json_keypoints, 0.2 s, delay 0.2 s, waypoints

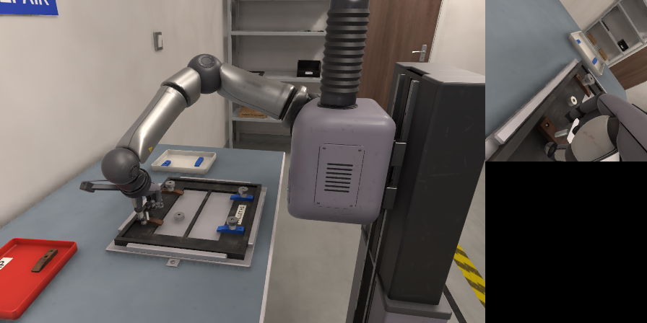R 457 -34 26, 0 0 -100, -1 -100 0, 15, tips 12 20 104, 13 59 105, 5 36 62, -8 34 55. Base. Camera 124 589 458, 15 -91 -40, -99 -16 0
{"arm": {"points": [457.4, -33.6, 145.6, 457.3, -16.2, 25.6, 456.8, -51.1, 25.6], "thumb": [12.5, 20.0, 104.4], "index": [13.0, 58.7, 105.2], "middle": [5.3, 36.1, 62.4], "ring": [-8.3, 34.0, 55.0]}, "base": [0.0, 0.0, 0.000]}

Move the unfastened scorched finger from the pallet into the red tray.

{"arm": {"points": [456.9, -34.0, 141.4, 456.9, -18.5, 21.4, 456.4, -49.4, 21.4], "thumb": [12.5, 23.9, 104.4], "index": [13.0, 54.7, 105.2], "middle": [5.6, 36.2, 62.2], "ring": [-8.2, 34.0, 55.1]}, "base": [-0.3, -0.3, 0.000]}
